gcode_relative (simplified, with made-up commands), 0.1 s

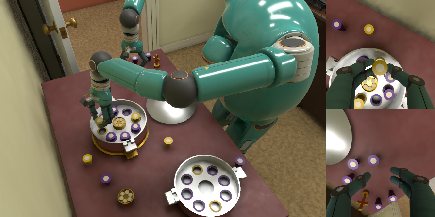R 437 -179 892, 0 0 -100, 93 -37 0, 43, tips 0 -31 146, 12 29 147, -12 30 147. L 593 114 908, 20 17 -96, 65 -76 0, 25, tips 0 21 146, 12 -22 147, -12 -20 147. Base. Camera 469 762 1680, -11 -65 -75, -99 17 0

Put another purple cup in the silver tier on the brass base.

T1 G91 G1 X-2.5 Y-26.5 Z-2.0 A0.5 B0.0 C3.0 S43.0
T2 G91 G1 X0.0 Y0.0 Z0.0 A0.0 B0.0 C0.0 S9.8
